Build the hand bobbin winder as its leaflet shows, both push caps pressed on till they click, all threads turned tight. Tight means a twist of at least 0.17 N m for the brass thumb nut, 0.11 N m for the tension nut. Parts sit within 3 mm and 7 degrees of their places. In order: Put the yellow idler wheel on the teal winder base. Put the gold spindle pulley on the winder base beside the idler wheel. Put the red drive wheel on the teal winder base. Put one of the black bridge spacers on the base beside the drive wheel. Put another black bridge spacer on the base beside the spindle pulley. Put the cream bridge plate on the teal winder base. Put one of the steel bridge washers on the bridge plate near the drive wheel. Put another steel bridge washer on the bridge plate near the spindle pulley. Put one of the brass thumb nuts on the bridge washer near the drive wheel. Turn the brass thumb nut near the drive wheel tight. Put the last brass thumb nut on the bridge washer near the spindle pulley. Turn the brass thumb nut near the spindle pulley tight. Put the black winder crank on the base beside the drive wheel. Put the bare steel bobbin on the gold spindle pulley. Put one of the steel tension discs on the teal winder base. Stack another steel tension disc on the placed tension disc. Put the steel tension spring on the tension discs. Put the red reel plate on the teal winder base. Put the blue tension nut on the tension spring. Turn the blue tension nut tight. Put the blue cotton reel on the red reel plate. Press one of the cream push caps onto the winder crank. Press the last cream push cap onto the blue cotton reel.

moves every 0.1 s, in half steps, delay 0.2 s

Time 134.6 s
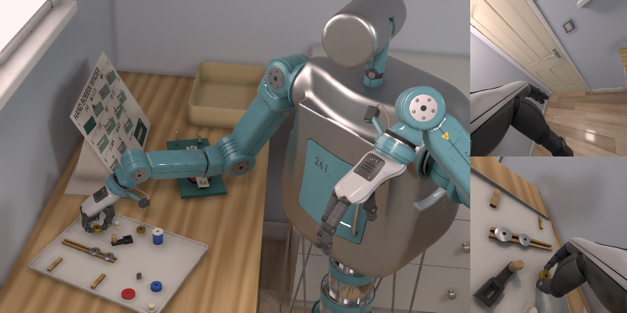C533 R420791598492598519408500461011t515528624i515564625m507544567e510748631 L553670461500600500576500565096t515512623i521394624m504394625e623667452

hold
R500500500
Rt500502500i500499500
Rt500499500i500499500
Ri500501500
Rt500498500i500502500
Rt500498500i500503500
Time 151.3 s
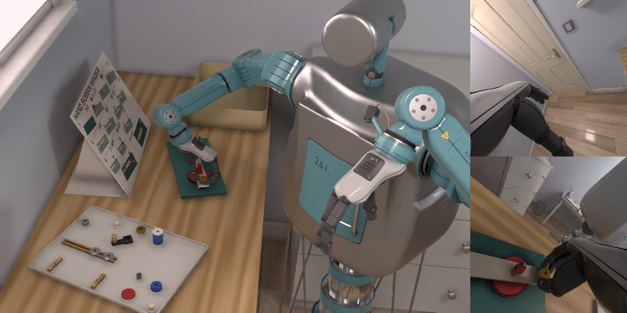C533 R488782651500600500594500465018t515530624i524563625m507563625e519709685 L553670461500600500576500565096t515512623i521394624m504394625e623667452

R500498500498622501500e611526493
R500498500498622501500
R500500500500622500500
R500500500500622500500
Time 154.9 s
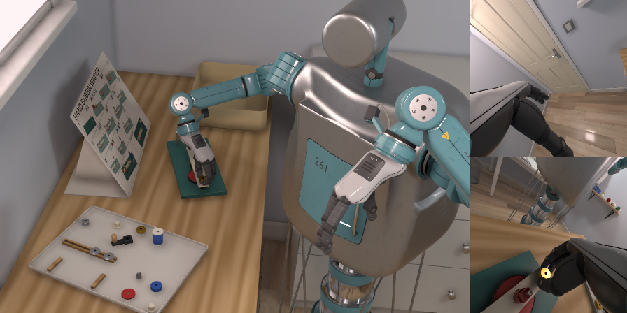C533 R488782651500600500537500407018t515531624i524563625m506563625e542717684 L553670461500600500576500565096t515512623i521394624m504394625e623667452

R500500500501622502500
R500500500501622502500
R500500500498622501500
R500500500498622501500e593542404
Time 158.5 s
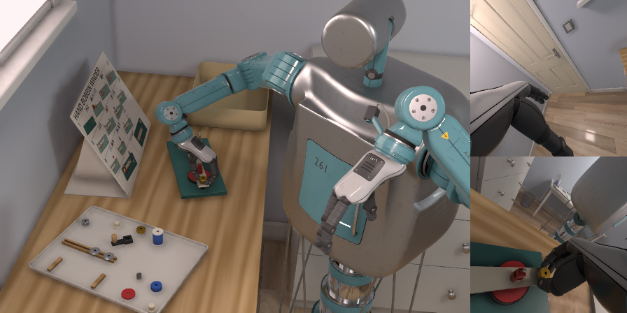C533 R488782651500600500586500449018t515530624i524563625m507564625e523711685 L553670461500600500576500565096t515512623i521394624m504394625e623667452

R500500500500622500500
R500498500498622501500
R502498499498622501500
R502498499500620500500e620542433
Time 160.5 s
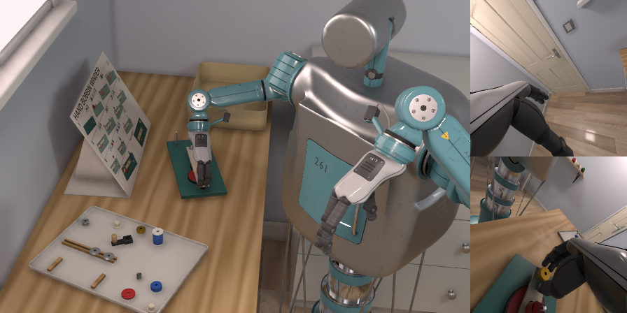C533 R488782651499600500519500402029t515525624i524569625m506569625e551719682 L553670461500600500576500565096t515512623i521394624m504394625e623667452

R498500501502376499500t500501500i500499500m500498500
R500500500502378499500t500505500i500495500m500495500
R500498500500378500500m500495500
R500498500500378500500i500495500m500495500
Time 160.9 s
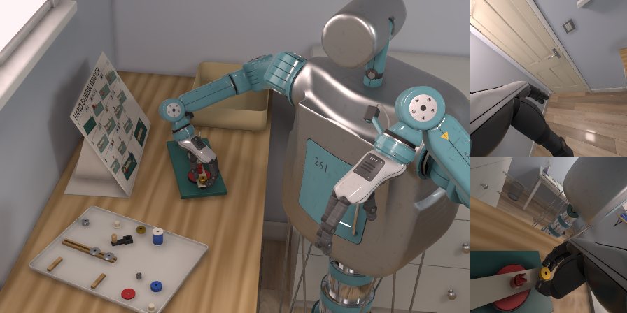C533 R488782651499600500593501464027t515526624i524568625m507568626e522711685 L553670461500600500576500565096t515512623i521394624m504394625e623667452

R500500500502382499500t500504500i500495500m500495500
R499500498502450499500t500501500i500499500m500499500
R500500500499544498500t500505498i500498499m500498498
R500500500497606499500t501510497i499496498m500495497
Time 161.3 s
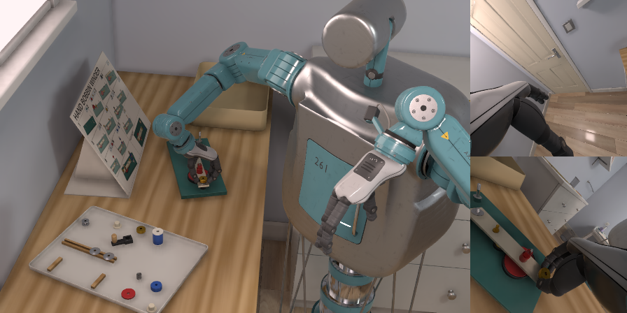C533 R488782651500600500594500535020t515529625i524564626m507564626e510704683 L553670461500600500576500565096t515512623i521394624m504394625e623667452

R500500500500622500500t501512496i499494498m499493497
R500500500500624500500e583534509
R500500500500622500500
R501500502500622500500t502511497i499494498
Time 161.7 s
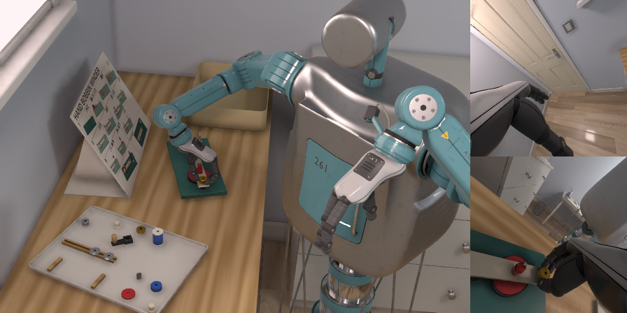C533 R488782651500600500594500465018t515530624i524563625m506563625e520710684 L553670461500600500576500565096t515512623i521394624m504394625e623667452

R502498499500622500500
R502498499500622500500
R502498499500622500500
R502498499500622500500
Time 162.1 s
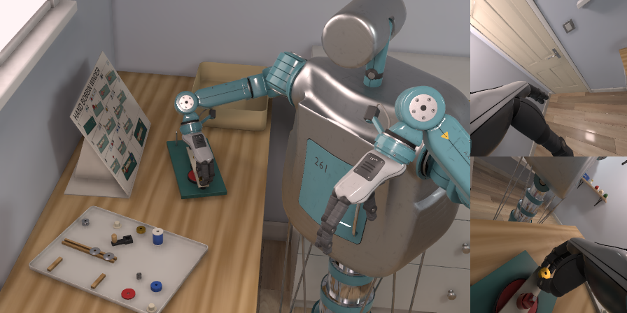C533 R488782651500600500520500402018t515530624i524563625m506563625e547718683 L553670461500600500576500565096t515512623i521394624m504394625e623667452

R502498499500620500500
R502498499500620500500
R502498499501622502500e599536410
R502498499501620502500e582538401
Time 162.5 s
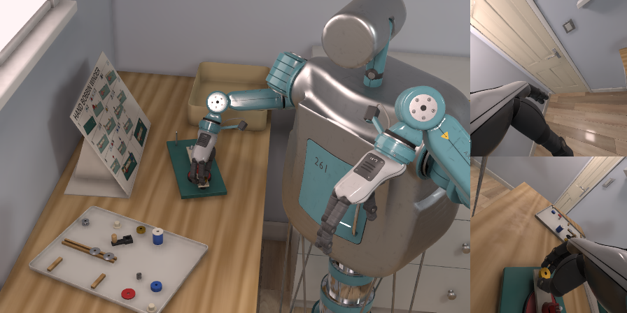C533 R488782651501600500437501422018t515531624i524563625m506563625e571723672 L553670461500600500576500565096t515512623i521394624m504394625e623667452

R502498499501614502500e560528414
R499496498501586502500e535516444
R499496498501544502500
hold
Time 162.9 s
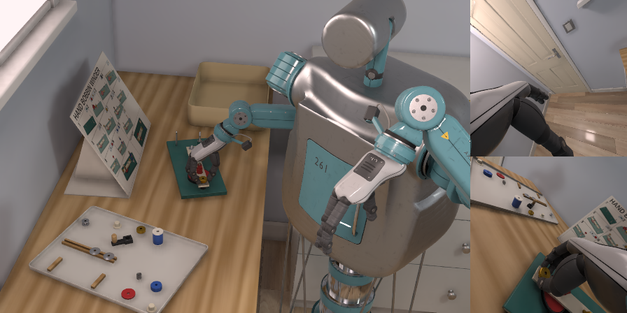C533 R488782651500600500401500484018t515531624i524564625m506563625e582729657 L553670461500600500576500565096t515512623i521394624m504394625e623667452

R500496500500500500500
hold
hold
R499496498500458500500t501508498i499495499m500496499e482444583
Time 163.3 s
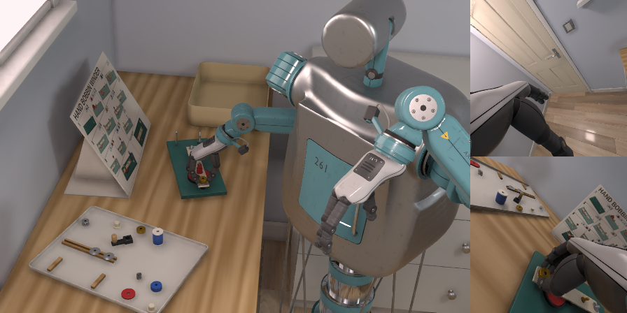C533 R488782651500600500400500495018t515531624i524564625m506563625e584730653 L553670461500600500576500565096t515512623i521394624m504394625e623667452

R499496498500416500500t500503500i500498500m500499500
R499498498500398500500t499500500i500501500m500501500e423380649
R500498500500396500500t500499500i500502500m500501500e413422599
R500500500499394498500t500499500i500502500m500502500e422496541
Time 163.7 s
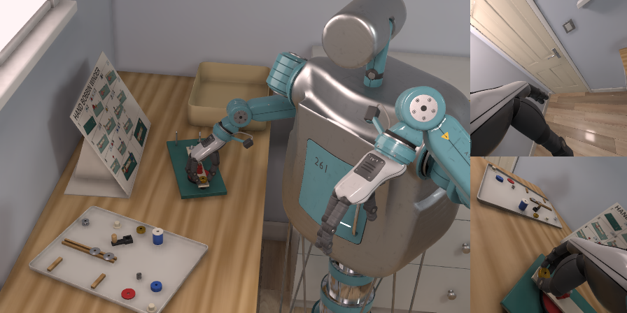C533 R488782651500600500409500458019t515530624i524564625m506563625e580720669 L553669461500600500576500565096t515512623i521394624m504394625e623667452

R497500499499386498500t500498500i500503500m500503500e426560498
R499500498498380501500t500497500m500504500e411558497
R499502498498376501500
R500502500501376497500m500501500
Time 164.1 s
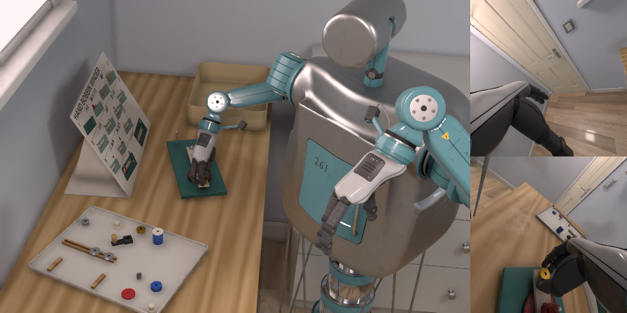C533 R488782650499600500478500403025t515527624i524567625m506567625e559718680 L553670461500600500576500565096t515512623i521394624m504394625e623667452

R500500500501376497500t500499500i500501500m500501500
R500500500502378499500t500499500
R500500500502378499500m501501500
R500500500502378499500t500504500i500496500m501495500
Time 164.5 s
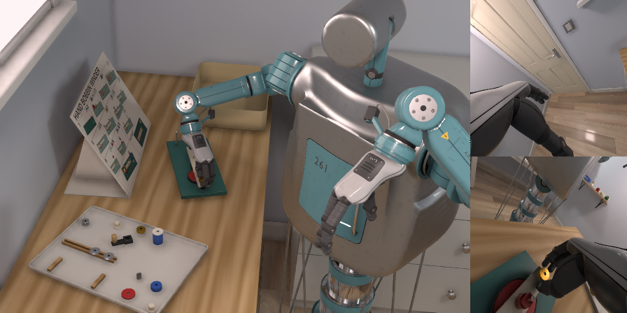C533 R488782650499600499553500415028t515526624i524568625m506568626e540715685 L553670461500600500576500565096t515512623i521394624m504394625e623667452

R498500501502378499500t500505500
R500500500500378500500i500495500m500494500
R500500500500378500500t500504500i500495500m500495500
R500500500500416500500t499500500i499499500m500499500
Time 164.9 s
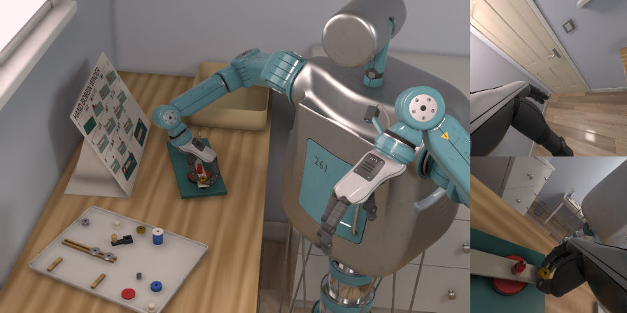C533 R488782650500600500599500488021t515529624i524565625m506565626e519709684 L553670461500600500576500565096t515512623i521394624m504394625e623667452

R500500500500508500500t500505498i499498499m500497498
R500500500500586500500t500510497i499496498m500495497
R498500501500618500500t501511497i499495498m500494497
R500500500500624500500t502512497i499495499m500494498e582536511
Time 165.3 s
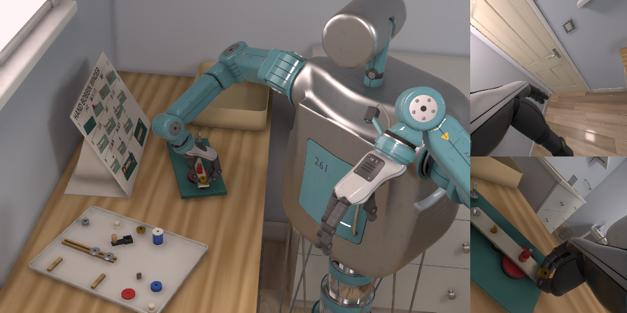C533 R488782650500600500600500507019t515530624i524564625m506563625e514706684 L553670461500600500576500565096t515512623i521394624m504394625e623667452

R500500500500624500500
R500500500500622500500i499494499m499493498
R502500499498622501500
R503500501498622501500
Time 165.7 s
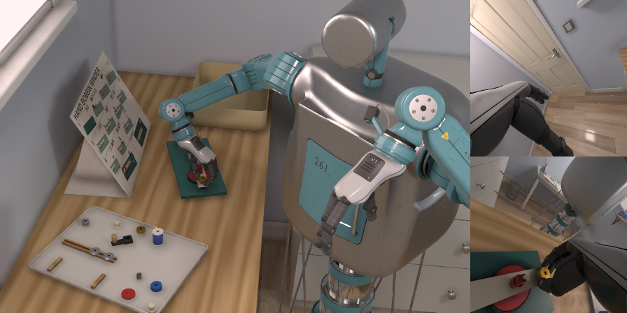C533 R488782651500600500567500426018t515531624i524564625m507563625e532714685 L553670461500600500576500565096t515512623i521394624m504394625e623667452

R502498499500622500500
R502498499500620500500
R502498499500620500500
R502498499500622500500e614532429
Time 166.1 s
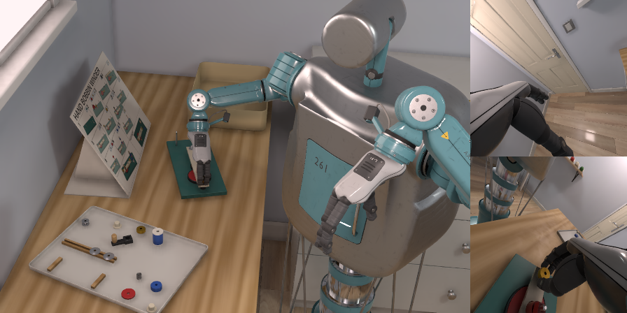C533 R488782651500600500485500401018t515530624i524563625m506562625e557720680 L553670461500600500576500565096t515512623i521394624m504394625e623667452

R501498497500622500500
R501498497501620502500t501507498i499497499m500497498
R503496496501618502500t500501500i500499500m500499500e571534405
R501496497501592502500t500499500i500501500m500501500e544504455
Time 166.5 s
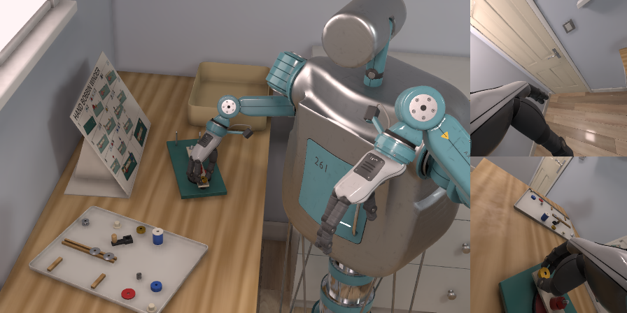C533 R488782651501600500414501449018t514530624i524563625m506562626e578727663 L553670461500600500576500565096t515512623i521394624m504394625e623667452

R498496497501510502500t500498500i500501500e501448555
R499498498501434502500t501498500i500502500m500501500
R500502500500400500500t501498500i500503500m500502500e421392634
R498504501500396500500t501496500i500504500m500506499e415436589
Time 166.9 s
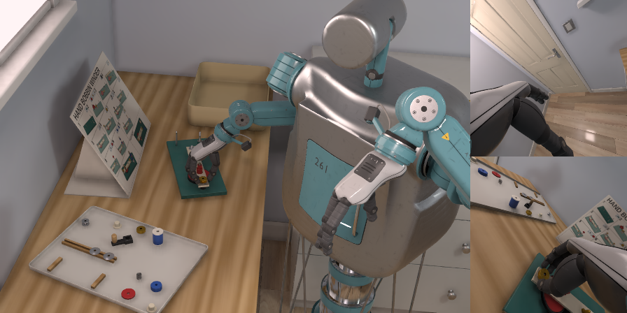C533 R488782651500600500407500464022t514528624i524565626m506564626e579719670 L553670461500600500576500565096t515512623i521394624m504394625e623667452

R497504499500390500500e422512532
R499500498500382500500e424566495
R498498497497378499500m501501500e404552501
R499500498499376498500
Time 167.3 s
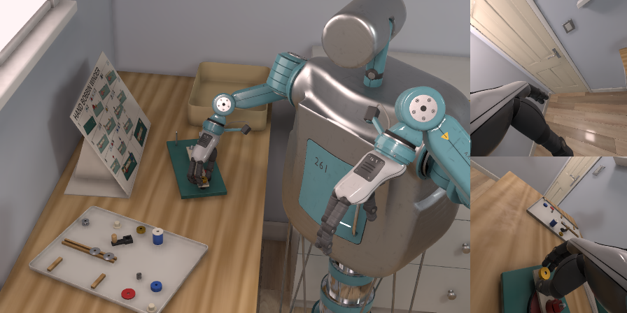C533 R488782651500600501451501413030t515525624i524569626m506569625e567713680 L553670461500600500576500565096t515512623i521394624m504394625e623667452

R499502498502376499500
R499502498502376499500
R500500500502376499500
R500498500502378499500
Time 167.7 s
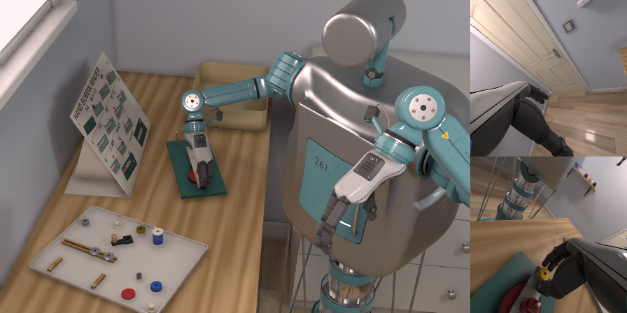C533 R488782650499600499547500412030t515524624i524569626m507570625e539716684 L553670461500600500576500565096t515512623i521394624m504394625e623667452

R500500500502378499500t500505500i500494500m500495500
R500500500502378499500
R500500500502378499500i500494500m500495500
R499498498500378500500t500504500i500495500m500495500
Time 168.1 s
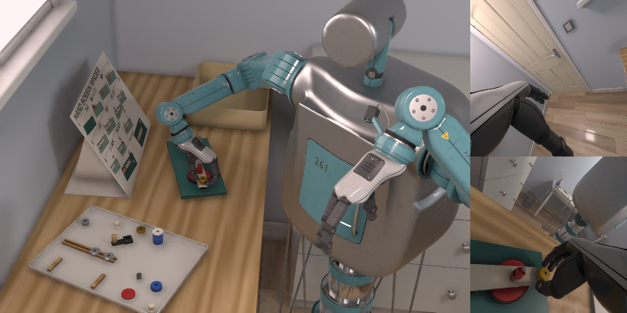C533 R488782650500600500596500471026t515526624i524566626m507568625e523711685 L553670461500600500576500565096t515512623i521394624m504394625e623667452

R499498498500432500500t500499500i500498499m499500500
R498500501500526500500t500504499i499496498m500498499
R498502501500598500500t501509498i498493498m500497498
R500500500498622501500t501512497i498492498m500495498
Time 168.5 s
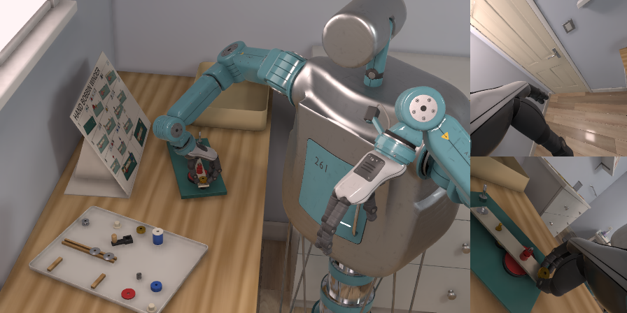C533 R488782650500600500595500532021t515528624i525564626m506564625e509704683 L553670461500600500576500565096t515512623i521394624m504394625e623666452

R500500500500624500500e584536510
R500500500500622500500t501512497i499491498m499494498
R500500500500622500500
R500500500498622501500
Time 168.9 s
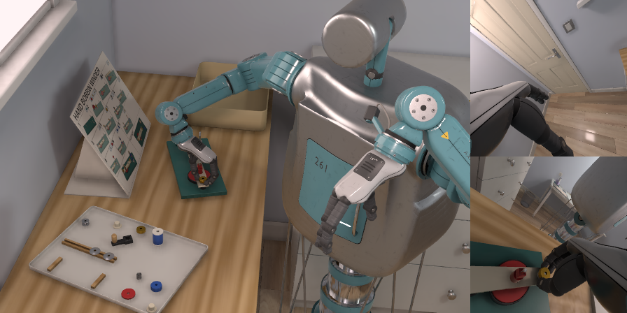C533 R488782651500600500579500439018t515530624i524563626m506563625e528713685 L553670461500600500576500565096t515512623i521394624m504394625e623667452

R502500499498622501500
R502498499500622500500
R500498500500620500500
R500498500500620500500
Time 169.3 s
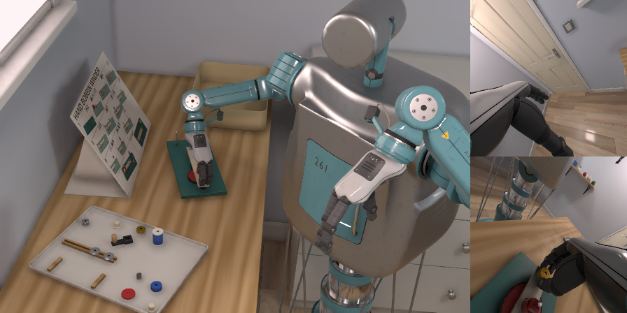C533 R488782651500600500513500401017t515530624i525562626m506562625e546718683 L553670461500600500576500565096t515512623i521394624m504394625e623667452

R502498499500622500500
R502498499500622500500
R499496498498620501500
R501498497500618500500e565540399
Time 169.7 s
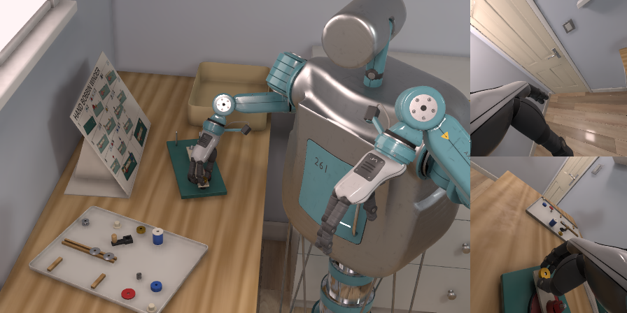C533 R488782651501600501432501427017t514530624i525562626m506563625e570723672 L553670461500600500576500565096t515512623i521394624m504394625e623667452

R499496498500596500500e541528426
R500496500499552503500
R500496500t504512496
hold
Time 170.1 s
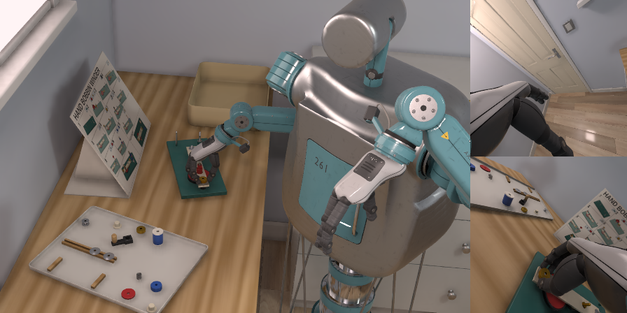C533 R488782650500600500400500493017t514530624i525562626m506563625e583731654 L553670461500600500576500565096t515512623i521394624m504394625e623667452

hold
R498496501502458499500t502510498i498494498m500496499e483444588
R498496501502416499500t500504499i499498499m500499499
R500498500499396498500t499500500i500501500m500501500e422384651
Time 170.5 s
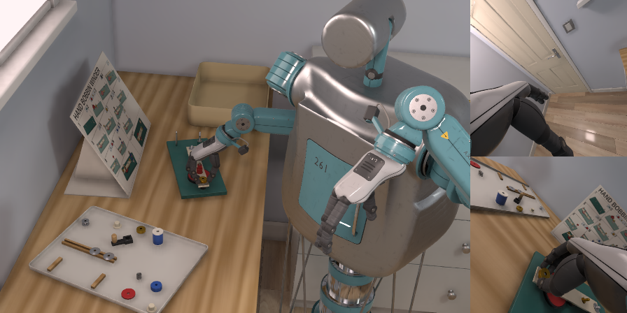C533 R488782651500600501401500484018t516530624i524562626m506562625e583727658 L553670461500600500576500565096t515512623i521394624m504394625e623667452

R500500500499390498500t499499500m500502500e410420605
R500500500500384500500t499498500i500501500m500503500e415492548
R500502500498380501500t499498500i500502500m500503500e419556502
R500500500497376499500t499495499i500506499m500505500e407560497
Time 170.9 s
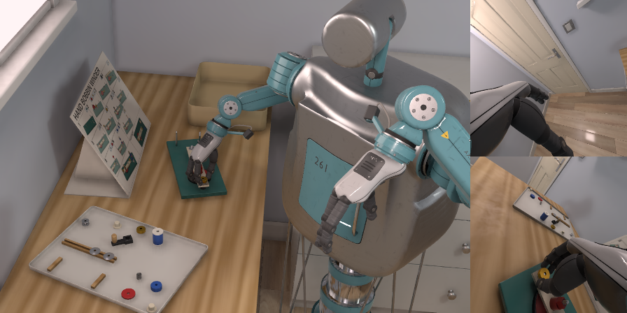C533 R488782651500600501433501426021t515528624i525564626m506564625e571712679 L553670461500600500576500565096t515512623i521394624m504394625e623667452

R500500500499376498500t500496500
R498500501501376497500
R500502500502376499500t501500500i499501500m501501500
R500502500502378499500
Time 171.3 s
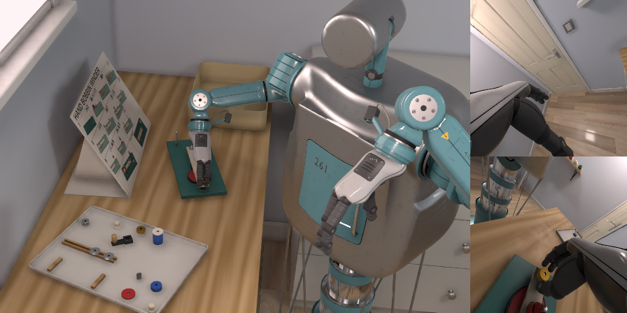C533 R488782651499600500515500401030t515524624i524569625m506569625e552719681 L553670461500600500576500565096t515512623i521394624m504394625e623667452

R500500500502378499500t500501500
R498498501502378499500t500505500i500495500m500496500e395454501
R500498500502378499500t500504500
R502500499502378499500t500504500i500495500m500496500
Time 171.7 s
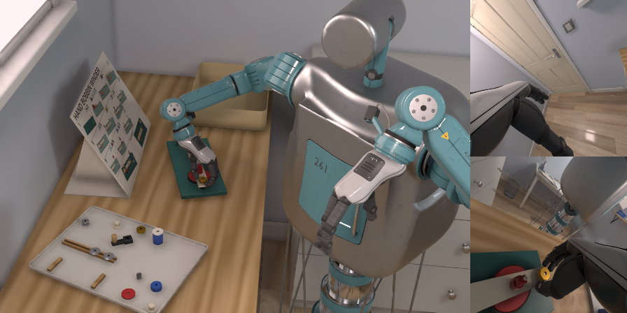C533 R488782650499600500587500451030t515524624i524569625m507569625e528713685 L553670461500600500576500565096t515512623i521394624m504394625e623667452

R499500498500380500500t500504500i500495500m500496500
R500500500i500499500m500496500
R500500500500526500500t500504500m500501500
R499500503500598500500t500501500i500496499m500499500
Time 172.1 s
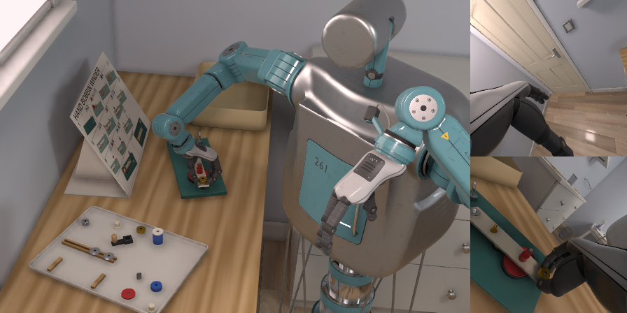C533 R488782650500600500594500533021t515529624i524565626m506565625e510704683 L553670461500600500576500565096t515512623i521394624m504394625e623667452

R499500503499622498500t501506498i499494498m500497498e573538512
R500500500499624498500t502511497i499492498m500493498
R502500499500622500500t502512496
R502500499500622500500i499493498
